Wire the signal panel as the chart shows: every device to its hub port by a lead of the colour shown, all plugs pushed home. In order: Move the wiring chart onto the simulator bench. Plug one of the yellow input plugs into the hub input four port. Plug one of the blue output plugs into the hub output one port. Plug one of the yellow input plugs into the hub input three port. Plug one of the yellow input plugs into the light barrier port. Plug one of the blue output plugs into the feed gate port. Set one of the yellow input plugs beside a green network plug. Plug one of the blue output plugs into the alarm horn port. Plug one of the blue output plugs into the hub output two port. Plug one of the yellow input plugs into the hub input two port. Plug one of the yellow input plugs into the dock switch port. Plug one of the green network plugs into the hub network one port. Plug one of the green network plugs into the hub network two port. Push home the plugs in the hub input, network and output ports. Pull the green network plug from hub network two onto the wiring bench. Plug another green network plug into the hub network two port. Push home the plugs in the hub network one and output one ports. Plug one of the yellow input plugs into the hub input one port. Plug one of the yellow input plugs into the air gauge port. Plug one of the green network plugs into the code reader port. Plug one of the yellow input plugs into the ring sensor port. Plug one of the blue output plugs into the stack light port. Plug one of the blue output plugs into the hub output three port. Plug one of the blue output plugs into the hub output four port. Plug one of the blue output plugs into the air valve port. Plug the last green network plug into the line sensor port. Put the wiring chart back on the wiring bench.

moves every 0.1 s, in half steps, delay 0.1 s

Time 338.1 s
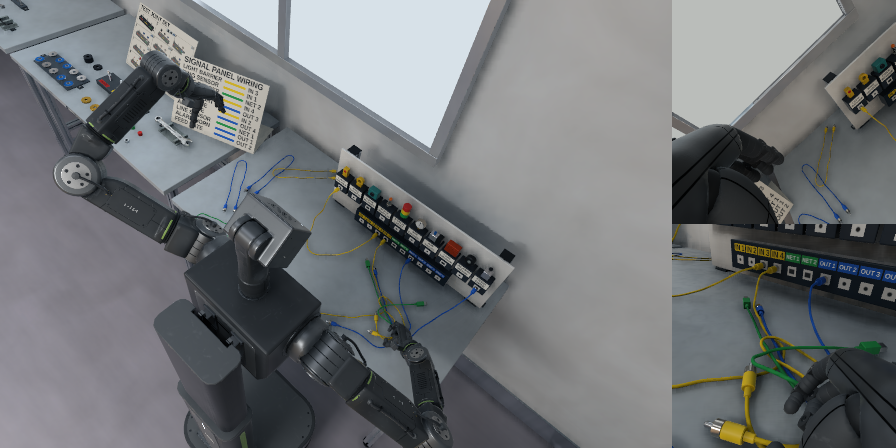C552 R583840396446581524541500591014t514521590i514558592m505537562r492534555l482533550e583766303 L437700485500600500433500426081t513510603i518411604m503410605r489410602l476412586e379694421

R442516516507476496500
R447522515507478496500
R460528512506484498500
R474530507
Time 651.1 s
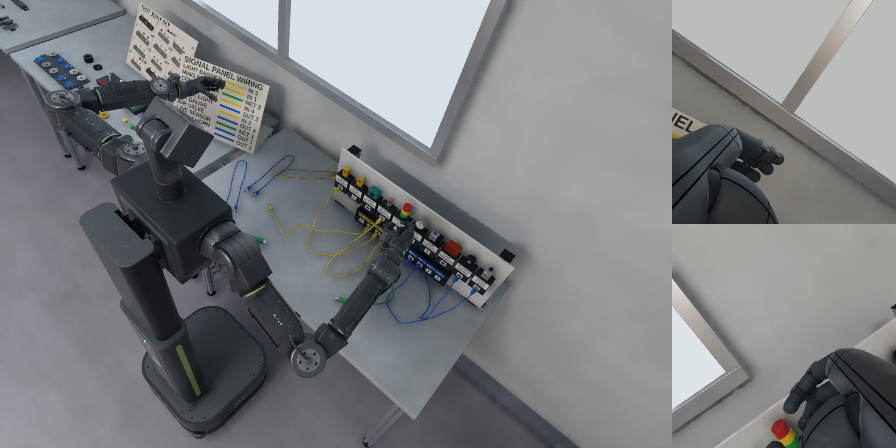C552 R574749445479526594598500522013t514521590i515558592m505536563r492534555l482533550e514773350 L426751580596526487487500401081t513510603i518411604m503410605r489410602l476412586e327730512

B498462500
B498455499
B497449499
B497443499
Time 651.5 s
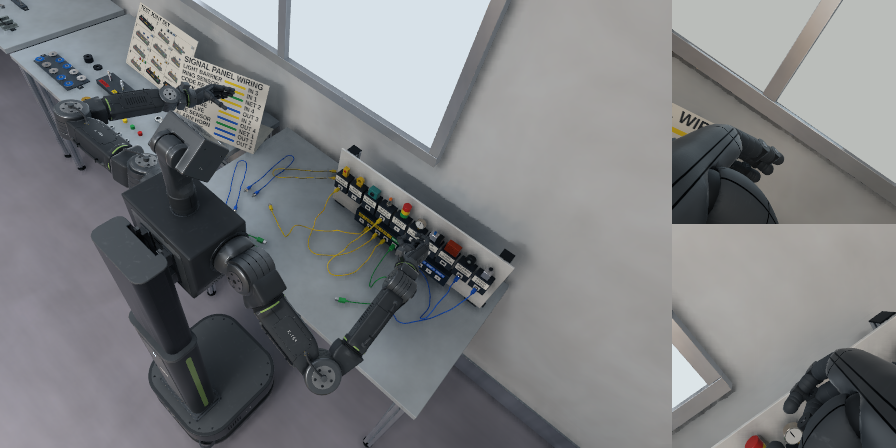C552 R586750434479526594598500522013t514521590i515558592m505536563r492534555l482533550e524773339 L437750569596526487487500401081t513510603i518411604m503410605r489410602l476412586e337730501

B496439500
B496435500
B496432499
B496429499
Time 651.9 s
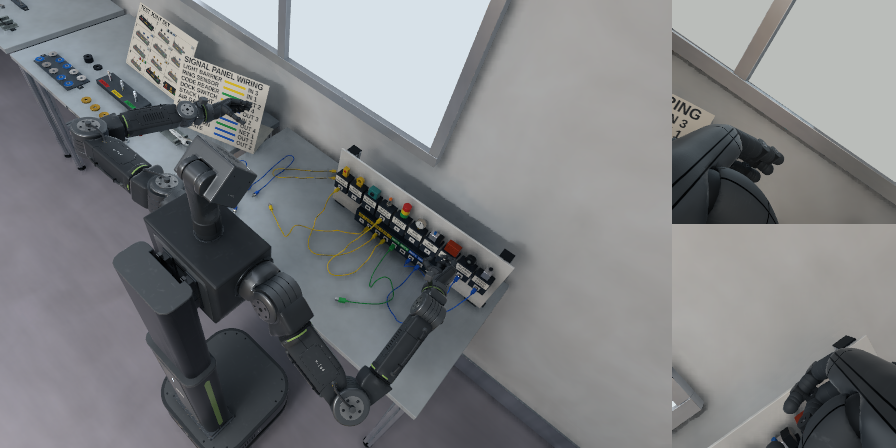C552 R603750416479526594598500522013t514521590i515558592m505536563r492534555l482533550e541773321 L455750551596526487487500401081t513510603i518411604m503410605r489410602l476412586e355730484

B495427499
B495427500
B496428500
B496429499
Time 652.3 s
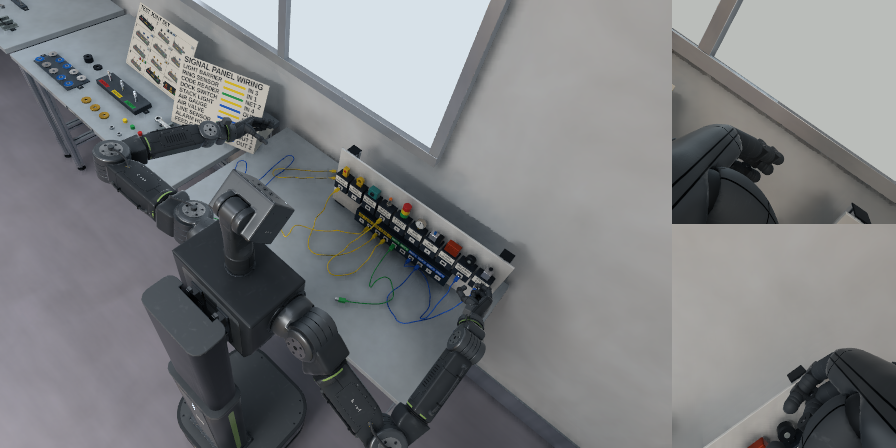C552 R624750394479526594598500521013t514521590i515558592m505536563r492534555l482533550e562773300 L476750529596526487487500401081t513510603i518411604m503410605r489410602l476412586e376730463

B496431499
B496435499
B497439500
B497444500
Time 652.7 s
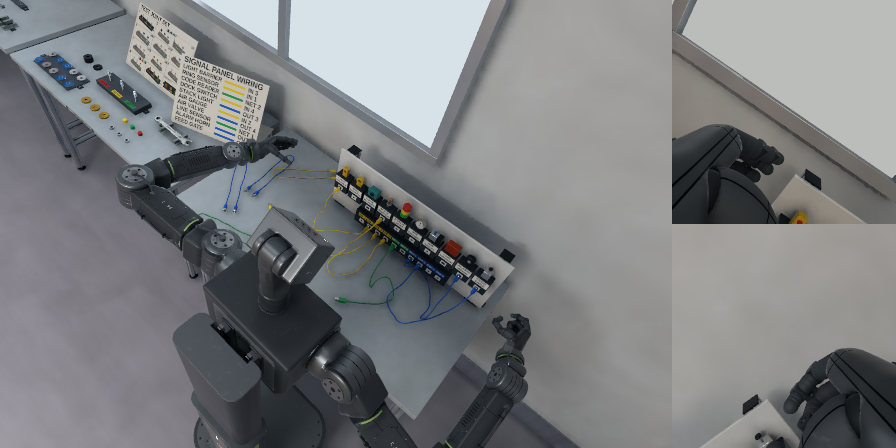C552 R644750373479526594598500521013t514521590i515558592m505536563r492534555l482533550e582773279 L496750509596526487487500401081t513510603i518411604m503410605r489410602l476412586e396730442

B497449500
B497456499
B498463499
B498470500
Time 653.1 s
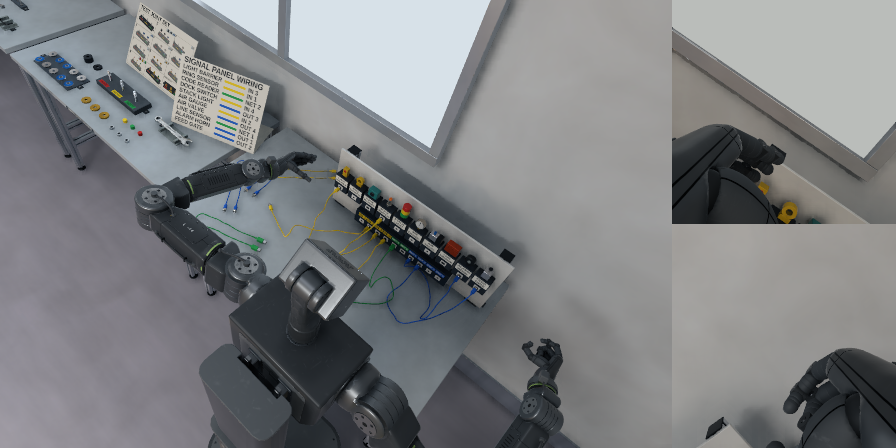C552 R659750357480526594598500521013t514521590i515558592m505536563r492534555l482533550e597773264 L512750493596526487486500401081t513510603i518411604m503410605r489410602l476412586e411730427

B499477500
B499485500
hold
hold
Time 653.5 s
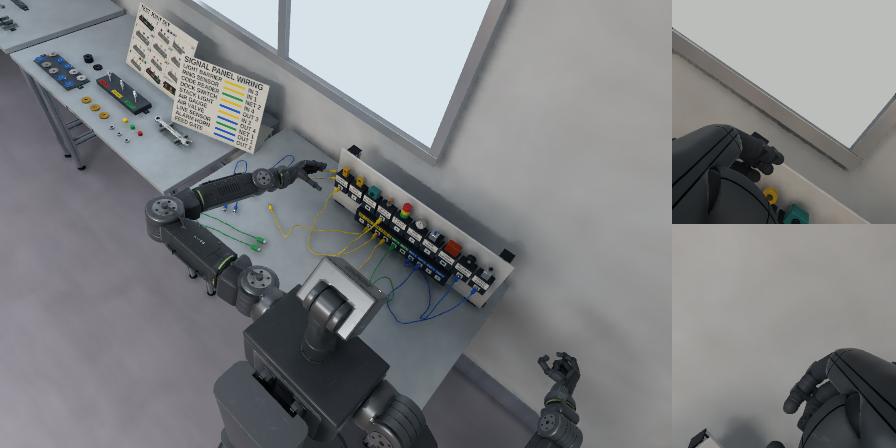C552 R666750350480526594598500521013t514521590i515558592m505536563r492534555l482533550e604773256 L519750486596526487486500401081t513510603i518411604m503410605r489410602l476412586e418730420

hold
hold
hold
hold
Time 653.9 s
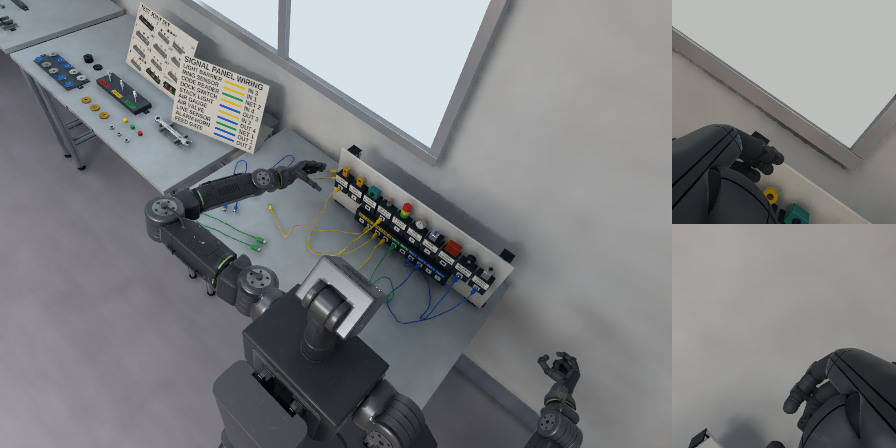C552 R665750350480526594598500521013t514521590i515558592m505536563r492534555l482533550e604773256 L518751486596526487486500401081t513510603i518411604m503410605r489410602l476412586e418730420

hold
hold
hold
hold
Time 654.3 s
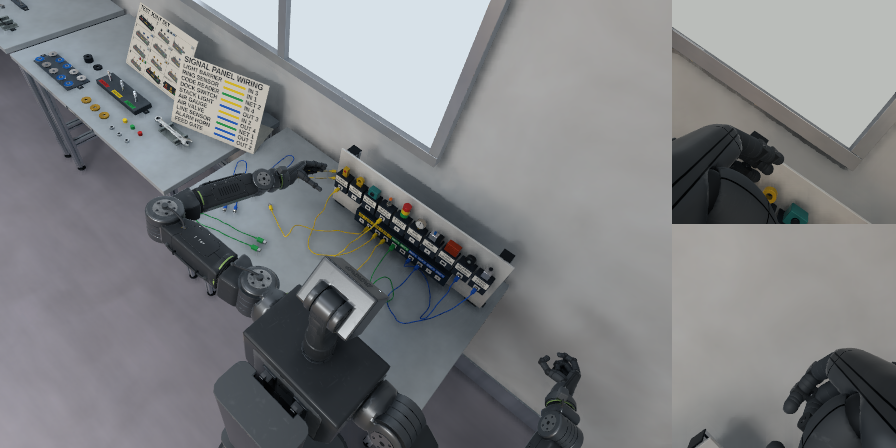C552 R666750350480526594598500521013t514521590i515558592m505536563r492534555l482533550e604773256 L519750486596526487486500401081t513510603i518411604m503410605r489410602l476412586e418730420

Li499500500m500504500r500501500
Li498500500m500524497r500515501l500505502
Li496500500m501545480r500540492l503528506
Li496500500m501544466r502553467l506550491
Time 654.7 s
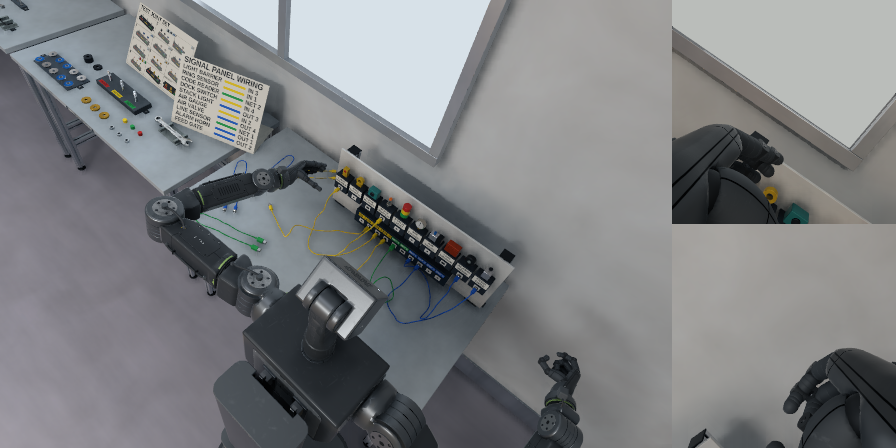C552 R666750350480526594598500521013t514521590i515558592m505536563r492534555l482533550e604773256 L518750486596526487486500401081t513510603i517411604m503418605r489414603l476413586e418730420

Lm501526463r502538454l506547467
Lm500509477l502526462
Lm501502490l501505474
Lm501501497l500500492
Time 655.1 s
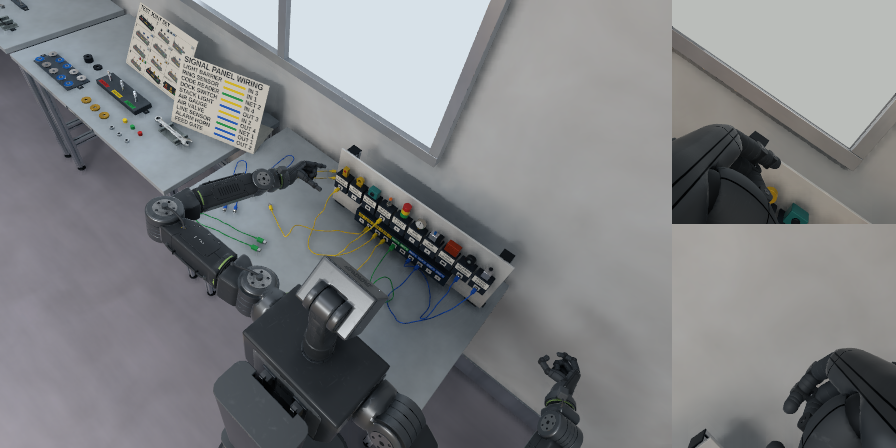C552 R666750350480526594598500521013t514521590i515558592m505536563r492534555l482533550e604773256 L518750486596526487486500401061t513511603i513412604m505462566r491467560l482469561e418730420

Lr500500499l501500498
L501498499501500501500r500500499l501500498
L504500499504504504500m500500499l501500499
L510502502508508509500l500500499
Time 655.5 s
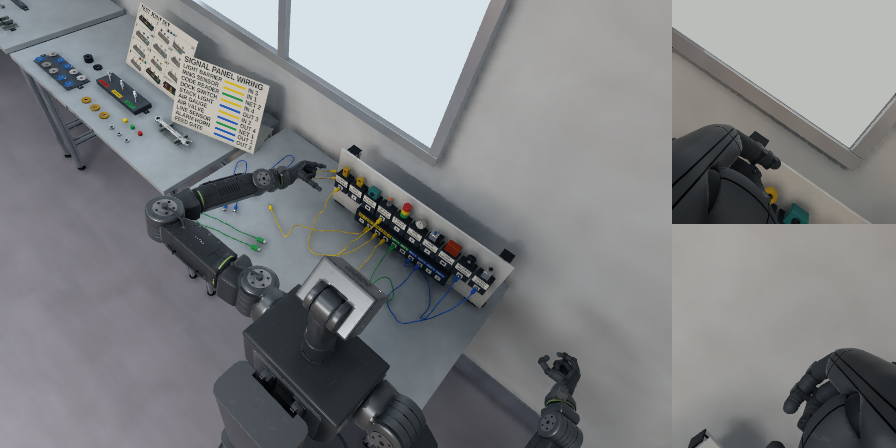C552 R666750350480526594598500521013t514521590i515558592m505536563r492534555l482533550e604773256 L519750486596526487486500401060t513511603i513412604m506463563r491467556l482468551e418730420

L520504504512512513500l500499499
L528506507518516516500
Re500500500 L535512509522522521500e531500537
L542520510527526524500e539506540
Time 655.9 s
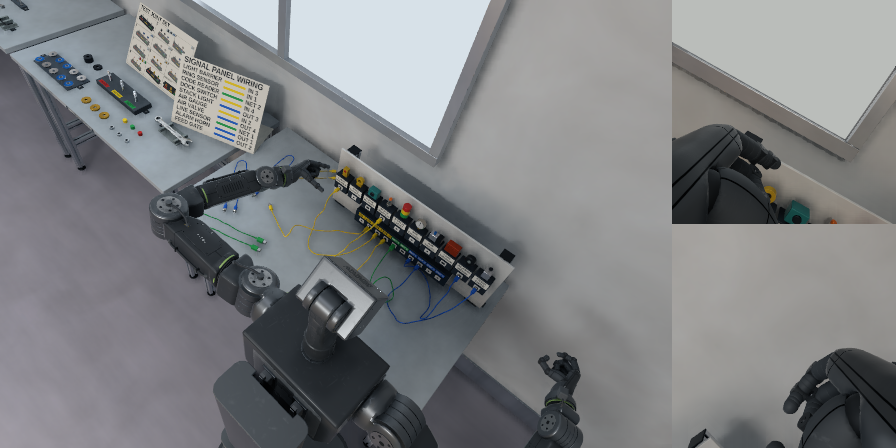C552 R666750350480526594598500521013t514521590i515558592m505536563r492534555l482533550e604773256 L522751487593534483480505402060t513511603i513412604m505463562r491467556l482467550e420730422

L545530513529528525500e542514546
L546540515529530525500e547526546
L540552517527530524500e549534545
Re501502501 L529566520524528524500e545556537
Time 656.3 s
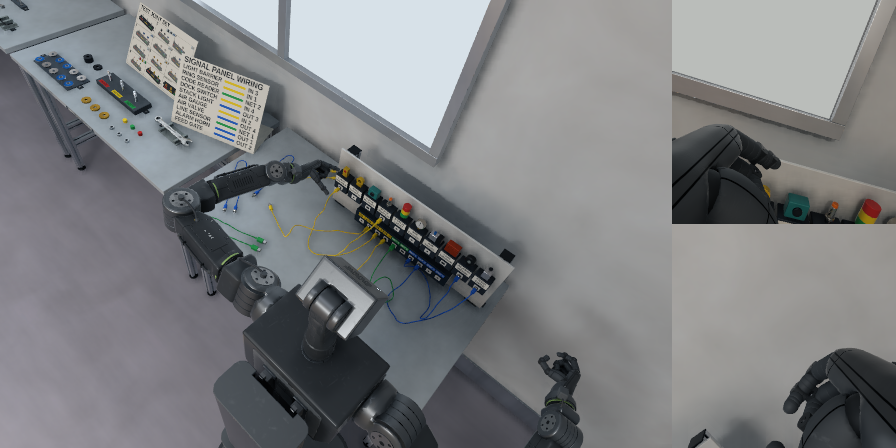C552 R666750350480526594598500521013t514521590i515558592m505536563r492534555l482533550e604773256 L528757489584548475464515408060t513511603i513412604m505463562r491467556l482467550e426732429

L512582525523524522500e541574527
L489602529519520521500e532588514
L456628535515512522500e521608497
L423642538510504520500e507610478
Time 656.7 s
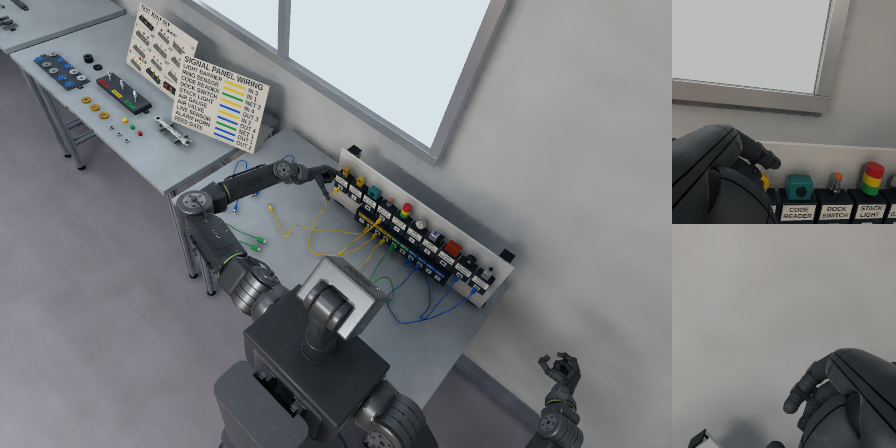C552 R666750350480526594598500521013t514521590i515558592m505536563r492534555l482533550e604773256 L531768492574561471450521416060t513511603i513412604m505463562r491467556l482467550e433740434

L391648532505498520500e496602466
L363654525500492521500e485594451
L338656512497488524500e476584441
L319652500495486527500e469572433
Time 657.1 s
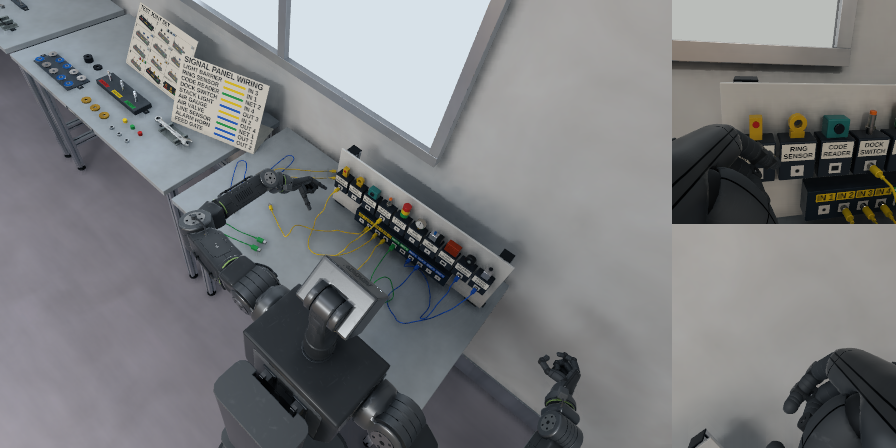C552 R666750350480526594598500521013t514521590i515558592m505536563r492534555l482533550e603773256 L516791497567569473448518417060t513511603i513412604m505463562r491467556l482467550e433756430

L309642487492484527500e465558429
L309626474492482527500e462544432
L319606468492484524500e463532433
L339586463492486521500e469522442
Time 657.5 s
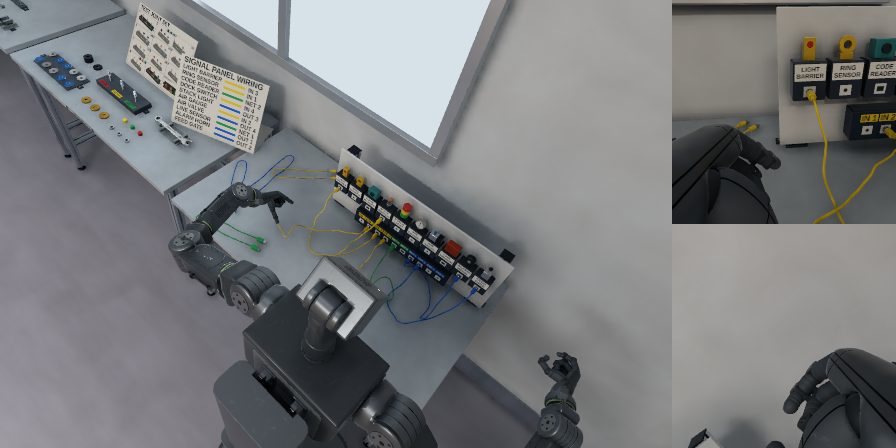C552 R666750350480526594598500521013t514521590i515558592m505536563r492534555l482533550e604773256 L487813496560576475453508412060t513511603i513412604m505463562r491467556l482467550e428766420

L368564466492488518500e474512453
L404542472494492514500e482506468
L441524480
hold
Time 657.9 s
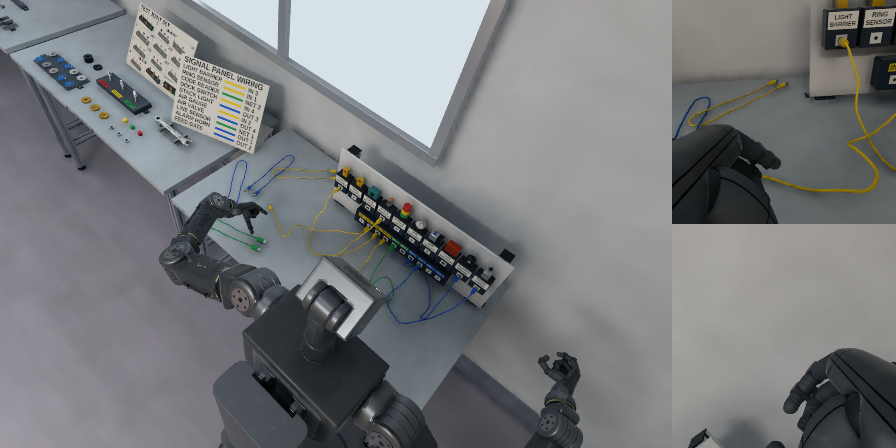C552 R666750350480526594598500521013t514521590i515558592m505536563r492534555l482533550e604773256 L467823491555580476459501409060t513511603i513412604m505463562r491467556l482467550e424769411

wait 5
L501498499
hold
hold
L487528501t500495501i500506501
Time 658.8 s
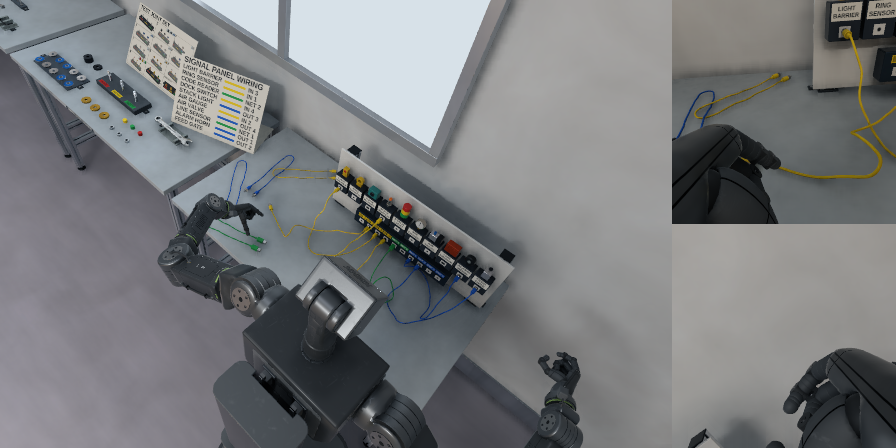C552 R666750350480526594598500521013t514521590i515558592m505536563r492534555l482533550e604773256 L465824491554581476459500409060t513511603i513412604m505463562r491467556l482467550e423769410

L474558502t500491500i500511495
L472588502500498500500t500489495i500512491
L482596501t500487489i500509488
L493576498t500488488i500508490
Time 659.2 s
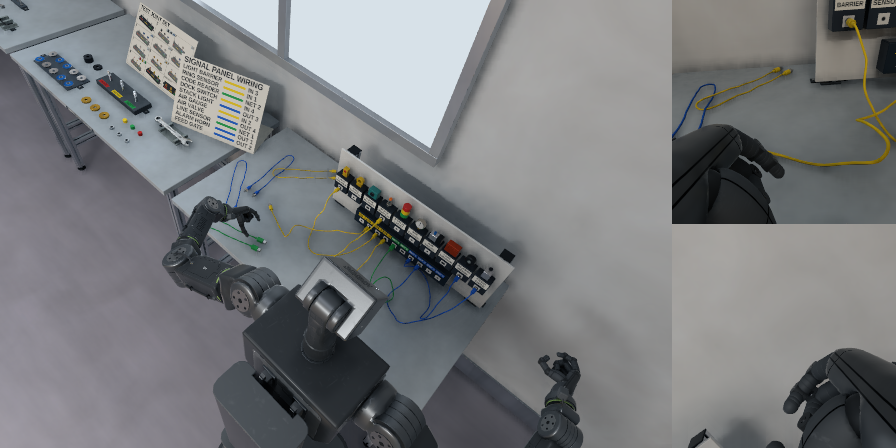C552 R666750350480526594598500521013t514521590i515558592m505536563r492534555l482533550e604773256 L462830491554581476459500409045t513501603i513425602m505463562r491467556l482467550e426773412

Lt501488491i501510494
Lt501489495i501510497
Lt500496500i500502499
L499502499t500488497i501511496m500500498r500499498l500500498
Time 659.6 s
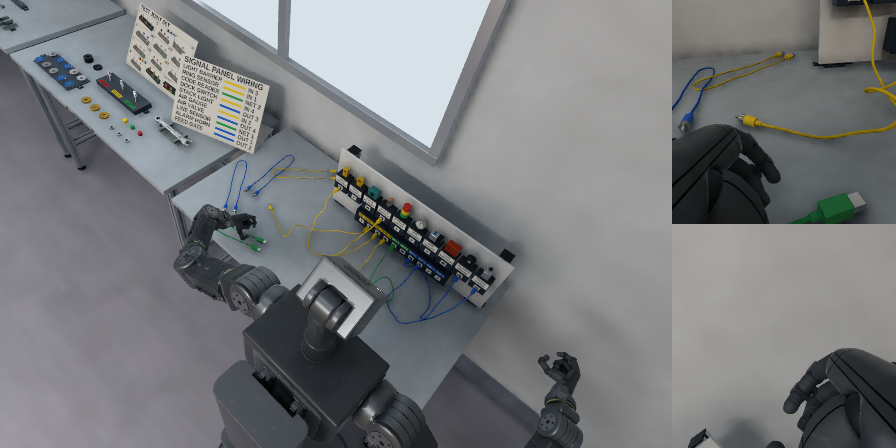C552 R666750350480526594598500521013t514521590i515558592m505536563r492534555l482533550e604773256 L462840491554581476459500409024t514486591i514437591m505463562r491467556l482467550e432777413

Lt500498500i500502500m499500500r500499500l501500500
Lm500500501l500500501
Lt500500499i500502501m500500501l500500501
L503498497500502500500t500501500i500499501
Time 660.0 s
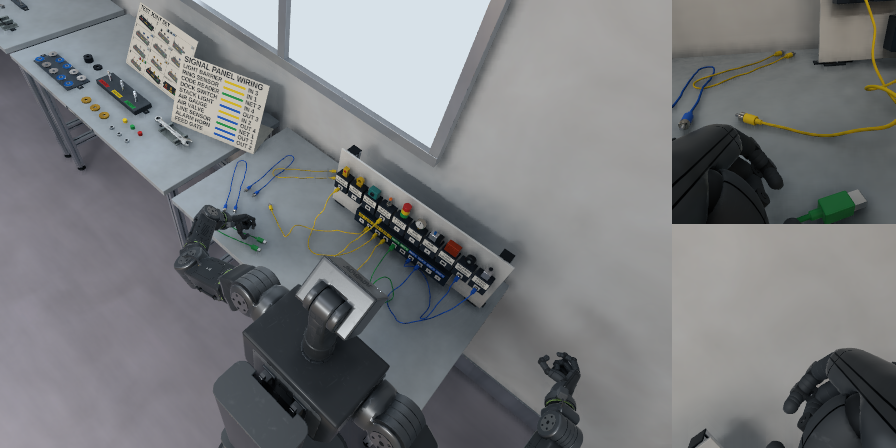C552 R666750350480526594598500521013t514521590i515558592m505536563r492534555l482533550e604773256 L461840491554581476459500409016t514481590i514441591m505463562r491466555l482467550e432778414

L520502490500508500500
L540506485500516500500
L547514484500518500500
L543522485500516500500
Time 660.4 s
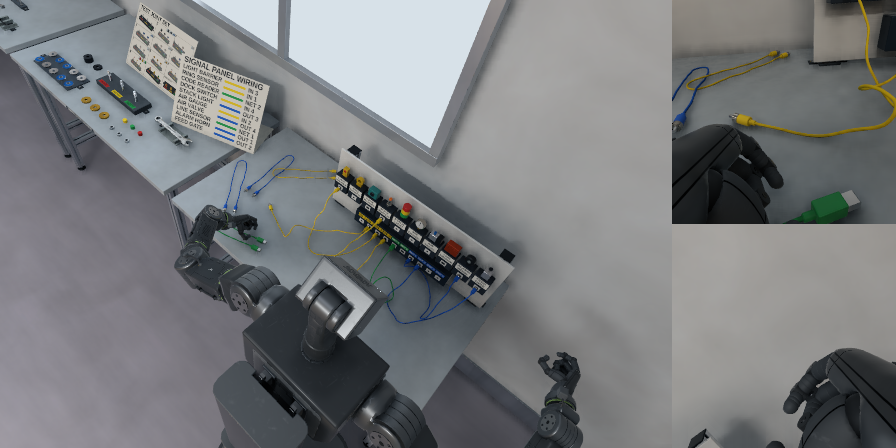C552 R666750350480526594598500521013t514521590i515558592m505536563r492534555l482533550e604773256 L464841490553581474457500410017t514481590i514440592m505463562r491466556l482467550e433778414

L530528489
L519530491
L510528493
L506522495
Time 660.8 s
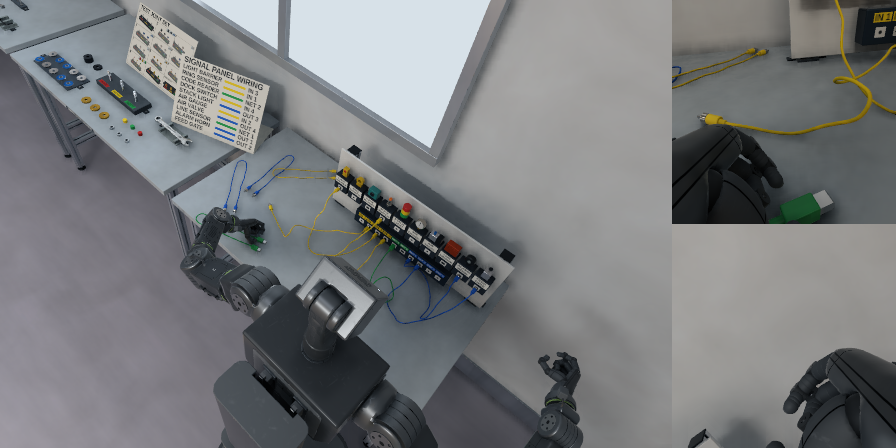C552 R666750350480526594598500521013t514521590i515558592m505536563r492534555l482533550e604773256 L469845489551581471451500413017t514481590i514440592m505463562r491466556l482467550e436780415

hold
L501508499
L500506497
Lt500497500i500503500
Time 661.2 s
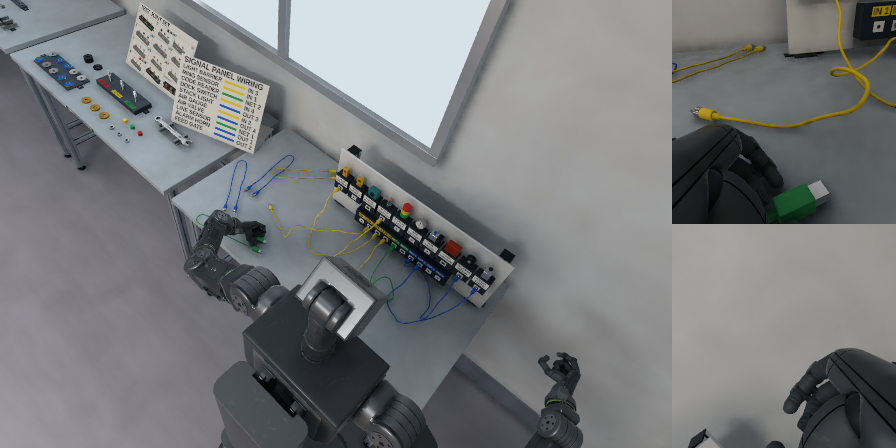C552 R666750350480526594598500521013t514521590i515558592m505536563r492534555l482533550e604773256 L470847488551581471451500413017t514481590i514440592m505463562r491466555l482467550e438781415

Lt500495500i500505500
hold
Lt500497500i500505500
Lt500498500i501505500
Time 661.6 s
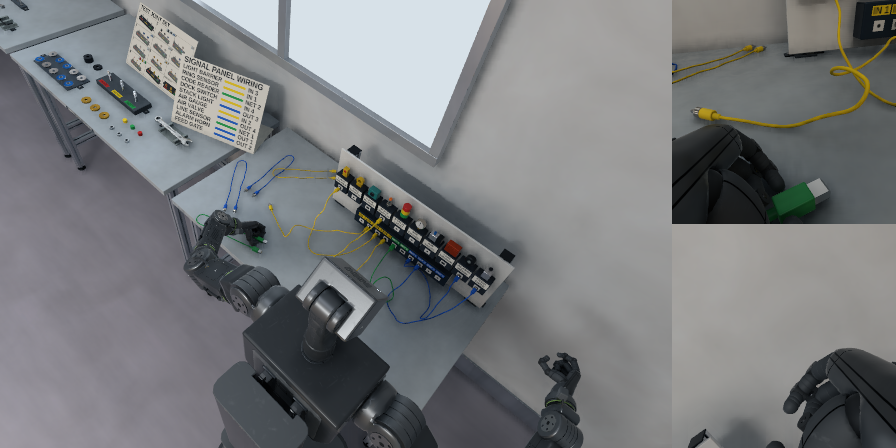C552 R666750350480526594598500521013t514521590i515558592m505536563r492534555l482533550e604773256 L470847488551581471451500413012t514478590i514444592m505463562r491466555l482467550e438781415

Lt500498500i501505500
L500504497t500497500i501505500
Lt500497500i500505500
Lt500499499i500502499
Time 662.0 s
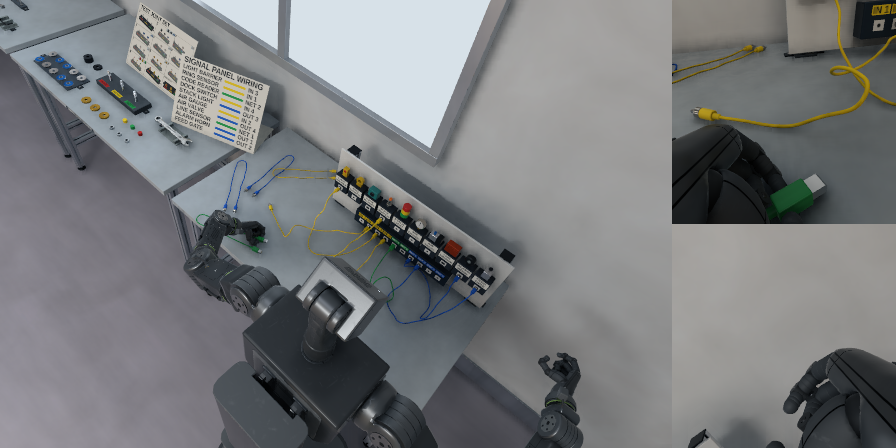C552 R666750350480526594598500521013t514521590i515558592m505536563r492534555l482533550e604773256 L470847488551581472451500413007t515476591i515450592m505463562r491466555l482467550e438781415

Lt500495498i501506497m500500499r500500499l500500499
Lt501490496i502509495m500500497r500500498l501500498
Lt501489495i502510494
Li502510494m500500497r500500498l501500498
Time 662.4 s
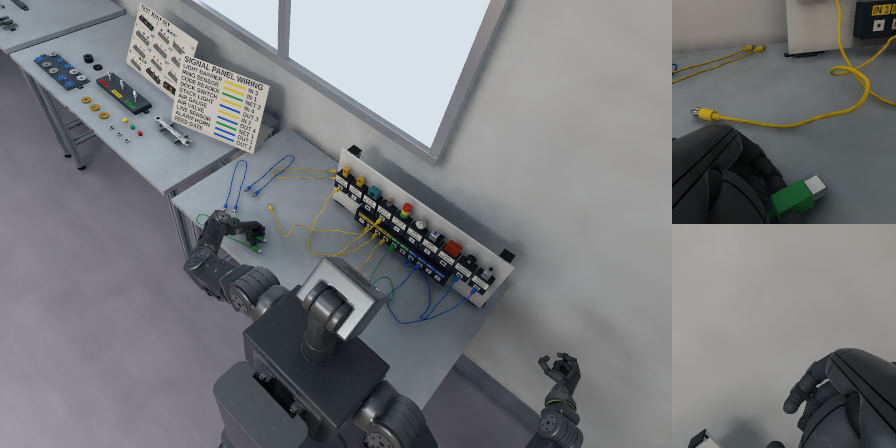C552 R666750350480526594598500521013t514521590i515558592m505536563r492534555l482533550e604773256 L470847488551581471451500413005t515475590i516451592m505463561r491466555l482467549e438782415

Lm500500497r500500498l500500498
Lr500500498l500500498
L499504496499500499500m500500497r500500498l500500498
hold
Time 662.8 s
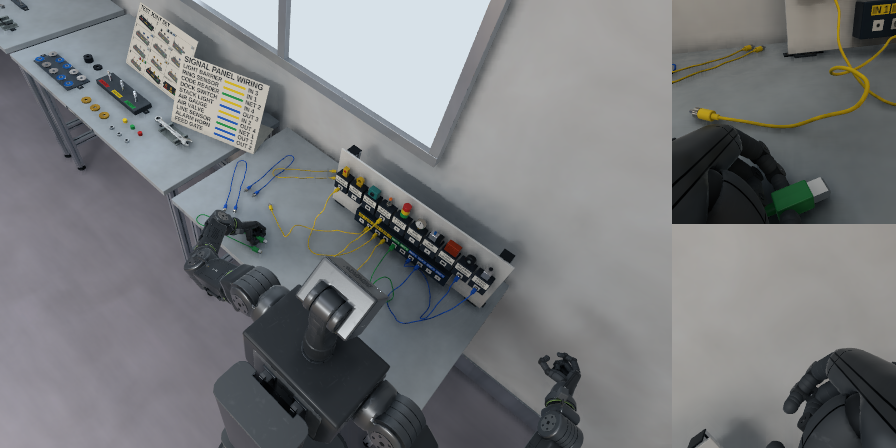C552 R666750350480526594598500521013t514521590i515558592m505536563r492534555l482533550e604773256 L470847488551581471450500413004t514474590i517451592m505463557r491466552l482467547e438782415

Lt501490496i500511494m500500498r500500498l500499498
Lm500500498r500500498
L497502497
Lm500499498r500499498l500499498
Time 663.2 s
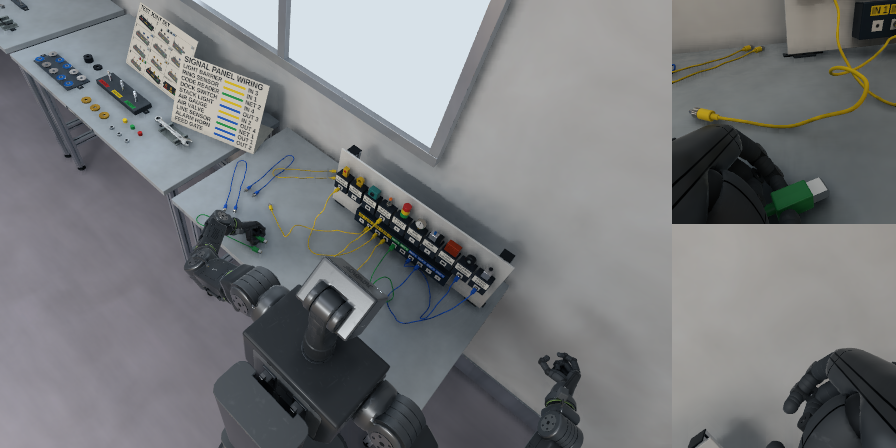C552 R666750350480526594598500521013t514521590i515558592m505536563r492534555l482533550e604773256 L470847488551581471450500413005t514474590i515451592m505463554r492466550l482466545e438782415

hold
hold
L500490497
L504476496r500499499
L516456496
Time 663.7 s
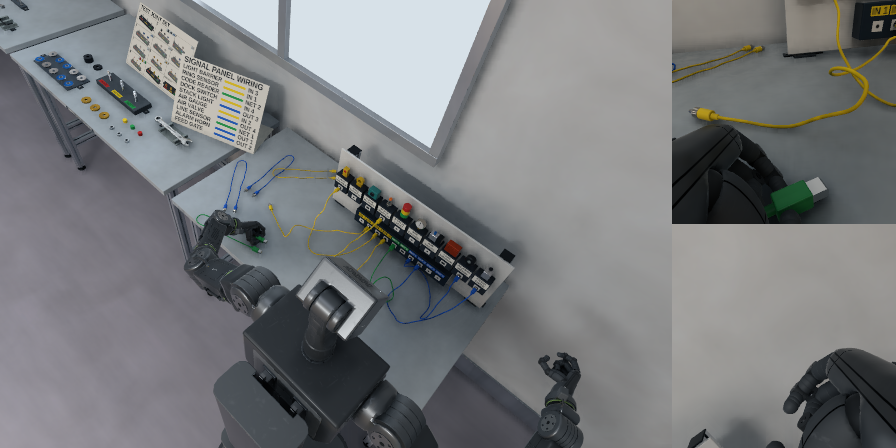C552 R666750350480526594598500521013t514521590i515558592m505536563r492534555l482533550e604773256 L470847488551581471450500413005t514474590i515451592m505462553r492465548l482465543e438782415

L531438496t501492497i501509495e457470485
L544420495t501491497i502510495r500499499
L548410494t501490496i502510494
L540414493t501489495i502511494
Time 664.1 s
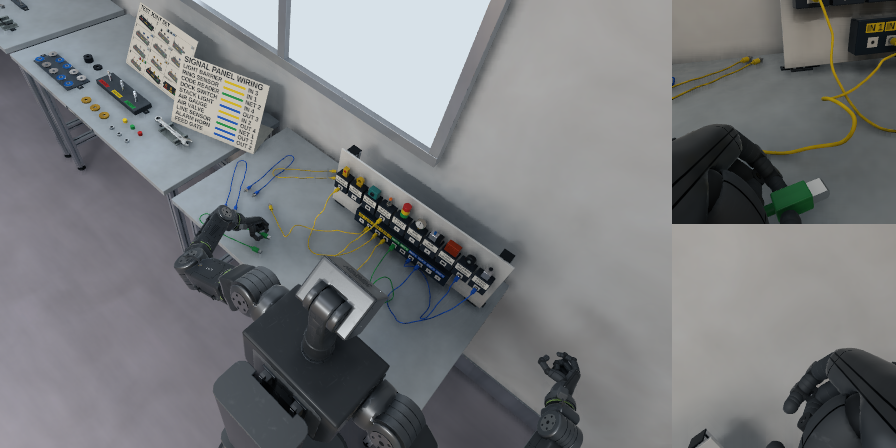C552 R666750350480526594598500521013t514521590i515558592m505536563r492534555l482533550e604773256 L475838488551581471450500413005t514474590i515451592m505462553r492464547l482465543e432778413

L524426494
L512450495
hold
hold
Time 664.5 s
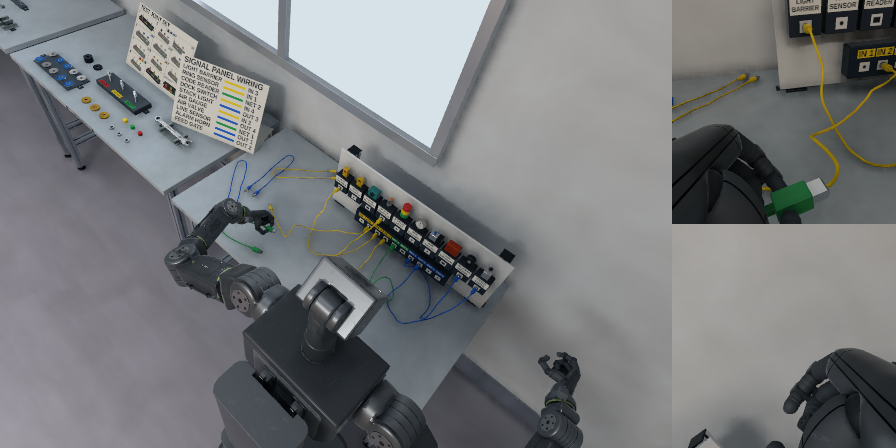C552 R666750350480526594598500521013t514521590i515558592m505536563r492534555l482533550e604773256 L479827487551581471450500413005t514474590i515451592m505462553r492464547l482465543e426772412

Lt501492497i501508496
Lt501495498i501505497
L499498499
Lm500500501
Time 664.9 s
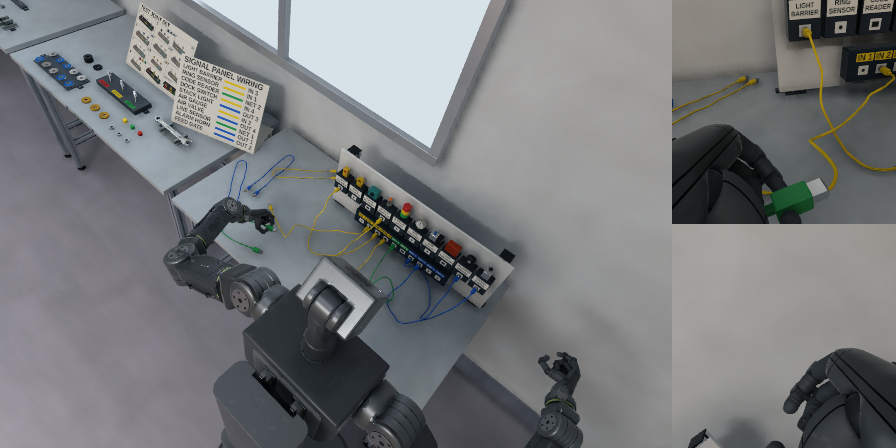C552 R666750350480526594598500521013t514521590i515558592m505536563r492534555l482533550e604773256 L479826487551581471450500413005t514474590i515451592m505462553r492464547l482465543e426771412

hold
hold
L496498498
hold
hold
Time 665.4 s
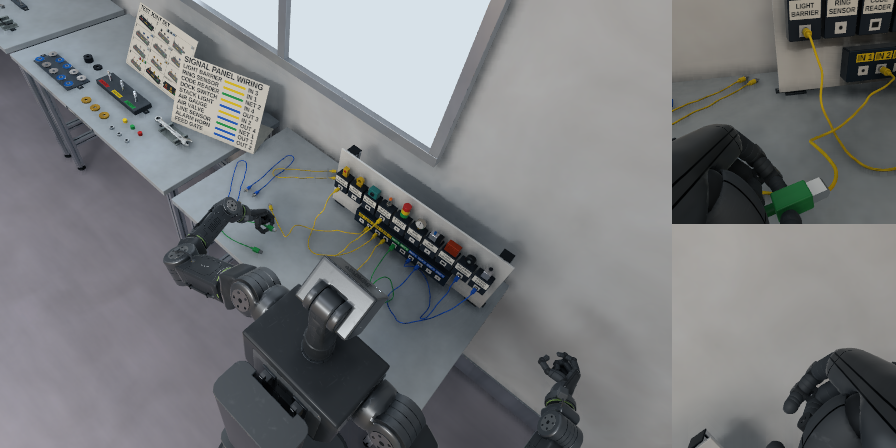C552 R666750350480526594598500521013t514521590i515558592m505536563r492534555l482533550e604773256 L479826487551581471450500413005t515474590i515451592m505462553r492464547l482465543e426771412

hold
hold
B500496500
B501484500
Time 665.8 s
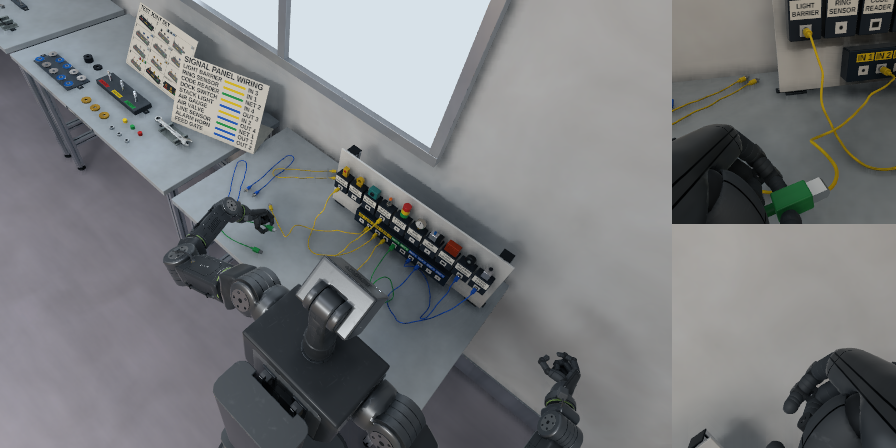C552 R666750350480526594598500521013t514521590i515558592m505536563r492534555l482533550e604773256 L479826487551581471450500413005t515474590i515451592m505462553r492464547l482465543e426771412

B502468500
B502455500
B502448500
B502450500
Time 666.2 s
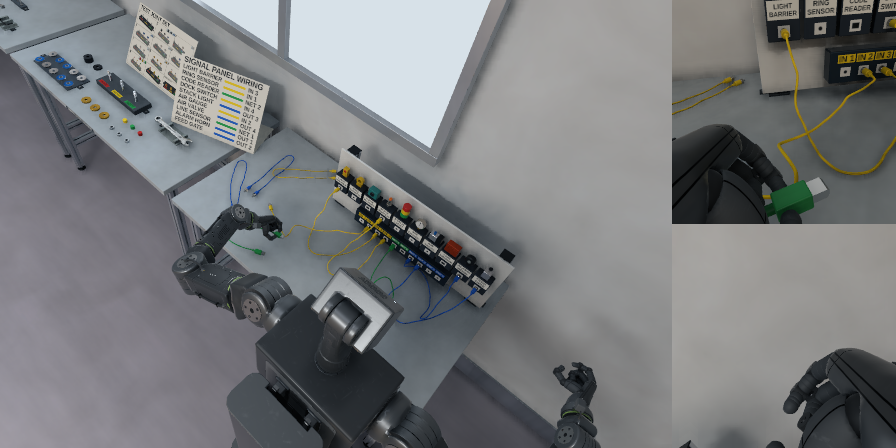C552 R676750341480526594598500521013t514521590i515558592m505536563r492534555l482533550e612773249 L489827479551581471450500413005t515474590i515451592m505462553r492464547l482465543e434771405

B502460500
B501476500
hold
hold
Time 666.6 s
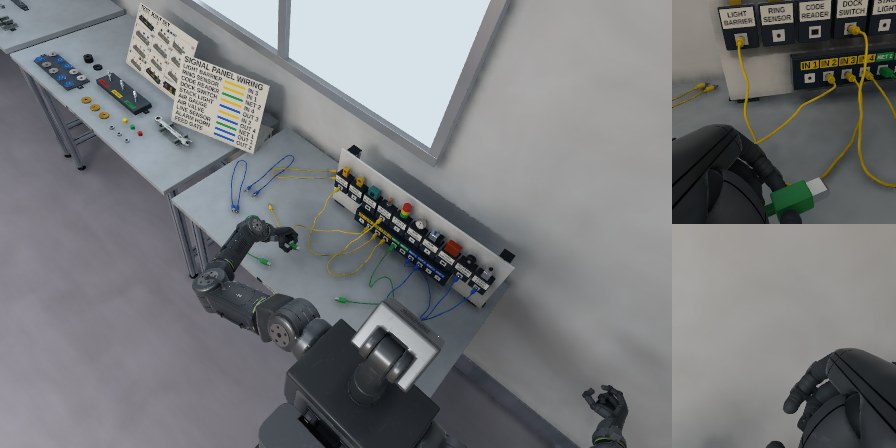C552 R689750330480526594598500521013t514521590i515558592m505536563r492534555l482533550e625773238 L501826468551581471450500413005t515474590i515451592m505462553r492464547l482465543e447771394

hold
hold
hold
hold
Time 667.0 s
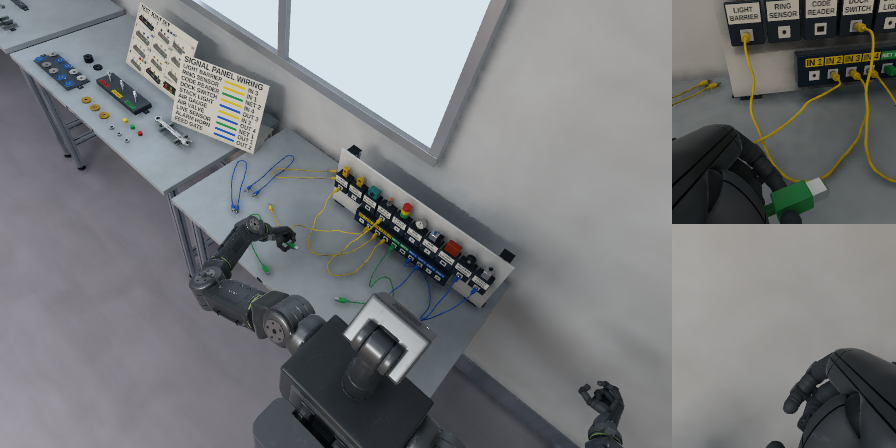C552 R687750332480526594598500521013t514521590i515558592m505536563r492534555l482533550e625773238 L500827470551581471450500413005t515474590i515451592m505462553r492464547l482465543e447771394

hold
hold
hold
L499500499
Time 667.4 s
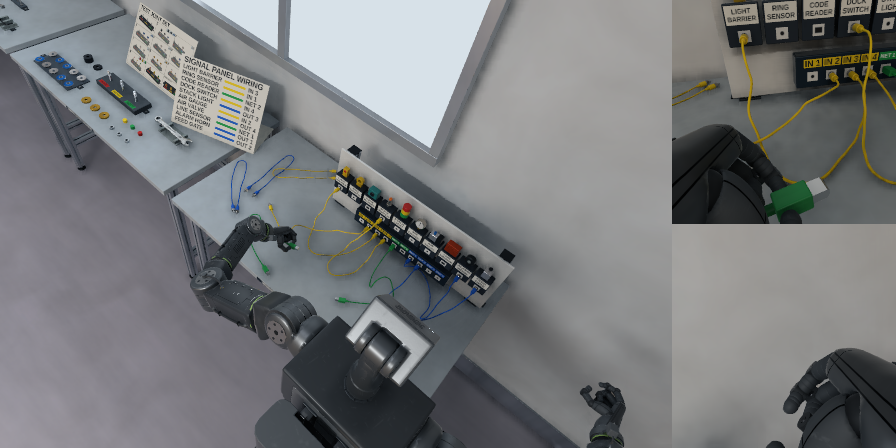C552 R687750332480526594598500521013t514521590i515558592m505536563r492534555l482533550e625773238 L500826469551581471450500413005t515474590i515451592m505462553r492464547l482465543e447771394

hold
hold
L536490489501484501500
L570484479500470503500
